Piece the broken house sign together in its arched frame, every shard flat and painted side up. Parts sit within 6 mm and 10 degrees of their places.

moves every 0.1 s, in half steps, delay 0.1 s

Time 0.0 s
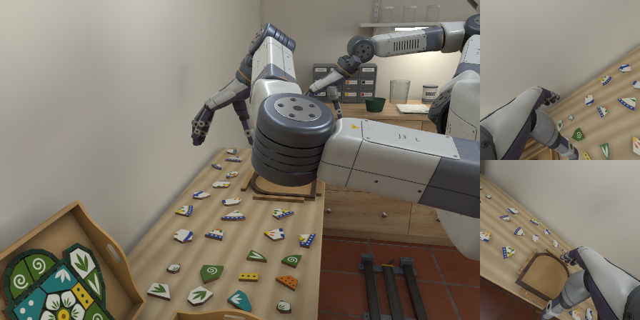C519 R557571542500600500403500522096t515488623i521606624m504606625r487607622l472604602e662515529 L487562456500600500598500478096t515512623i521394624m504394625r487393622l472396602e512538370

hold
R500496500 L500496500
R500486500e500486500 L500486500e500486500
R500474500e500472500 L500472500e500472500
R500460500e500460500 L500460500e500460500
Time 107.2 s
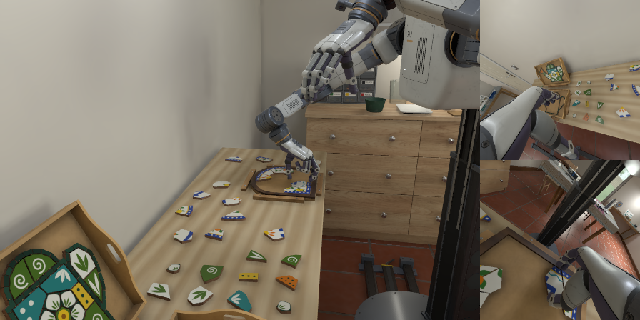C519 R544625556499600500596501473056t515511624i524582625m507582625r490540566l479540559e568562620 L541535445500600500591500542096t515512623i521394624m504394625r487393622l472396602e615513394

R452498563500584500500
R448500568500592500500e546490576
R448500565498592501500
R448498565498592501500
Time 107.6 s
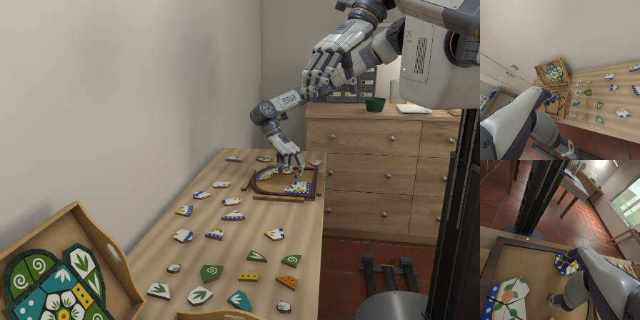C519 R534625569500600501561501421058t515511624i524583625m507583625r490540566l478539560e578560636 L541535445500600500591500542096t515512623i521394624m504394625r487393622l472396602e615512394

R448500565500590500500
R447500566500592500500
R448500565501592502500
R450500567501590502500e540482545
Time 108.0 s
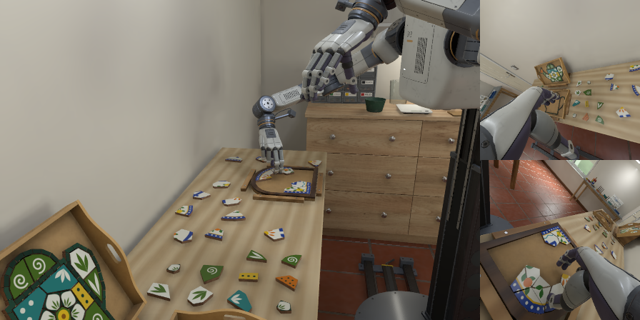C519 R524625581501600501508501400058t515511624i524583625m507583625r490540566l478539560e586559645 L541535445500600500591500542096t515512623i521394624m504394625r487393622l472396602e615513394

R448500565501592502500e536480538
R448500565498592501500e530482530
R448502565498592501500
R447502563501590502500
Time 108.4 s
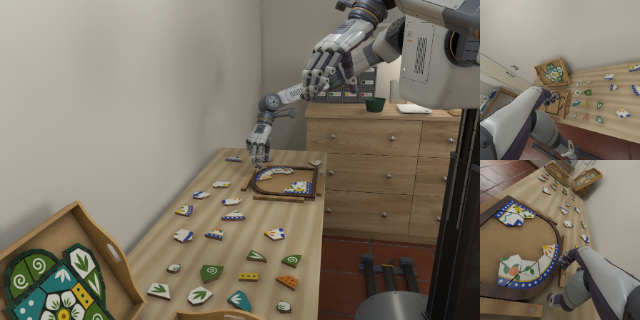C519 R513625595501600501445501416058t515511624i524583625m507583625r490540566l478539560e593556653 L541535445500600500591500542096t515512623i521394624m504394625r487393622l472396602e615512394

R447502563501592502500
R447500563501592502500
R447500563500592500500
R447500563502592499500
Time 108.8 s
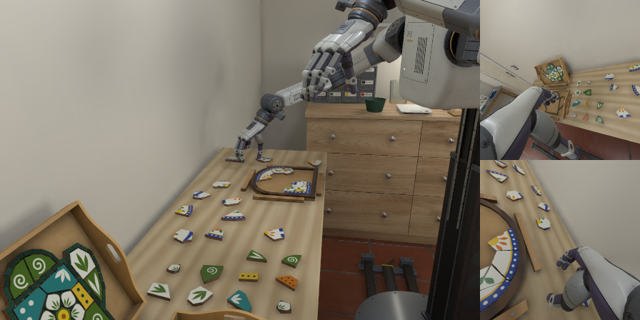C519 R503625608501600500406501466058t515511624i524583625m507583625r490540566l478539560e596556654 L541535445500600500591500542096t515512623i521394624m504394625r487393622l472396602e615512394

R448506565503592500500
R447510566503592500500
R455514557503582500500
R467512539503560500500
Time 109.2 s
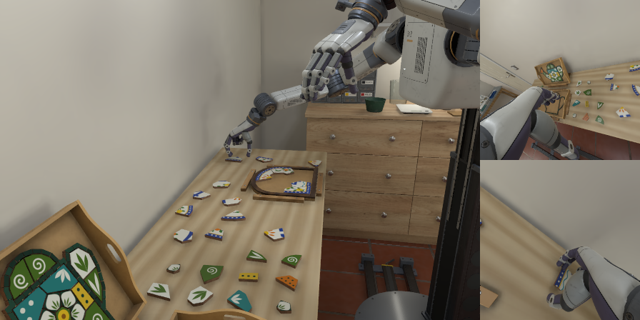C519 R492626622501600499405501531058t515511624i524583625m507583625r490540566l478539560e591563646 L541535445500600500591500542096t515512623i521394624m504394625r487393622l472396602e615512394

R481510521502536499500
R491504509502516499500
hold
hold
